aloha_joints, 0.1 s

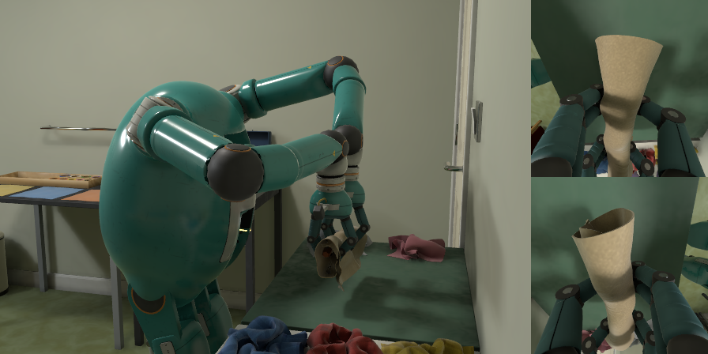R joints 67 58 -59 120 82 -89 -99, 374 -155 915, 1 7 -100, -99 12 0, 3, tips 0 -14 143, 12 5 145, -12 8 146. L joints 114 25 -106 95 -71 55 77, 388 -60 915, 0 -7 -100, 99 -12 1, 10, tips 0 16 143, 12 -10 145, -12 -13 147. Torso joints 487. Base. Camera 572 -1354 1299, -27 95 -17, 96 27 -1
[1.996, 0.433, -1.846, 1.659, -1.233, 0.961, 1.340, 0.08, 0.000, 0.016, 0.143, 0.012, -0.010, 0.145, -0.012, -0.013, 0.147, 1.177, 1.018, -1.035, 2.102, 1.423, -1.557, -1.730, 0.02, 0.000, -0.014, 0.143, 0.012, 0.005, 0.145, -0.012, 0.008, 0.146, 0.487, 0.000, 0.000, 0.000]

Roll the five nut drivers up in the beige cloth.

[2.023, 0.398, -1.843, 1.694, -1.241, 0.943, 1.435, 0.00, 0.000, 0.010, 0.142, 0.012, -0.006, 0.143, -0.012, -0.004, 0.143, 1.147, 1.078, -1.022, 2.179, 1.435, -1.548, -1.732, 0.00, 0.000, -0.008, 0.141, 0.012, 0.002, 0.144, -0.012, 0.001, 0.143, 0.487, 0.000, 0.000, 0.000]
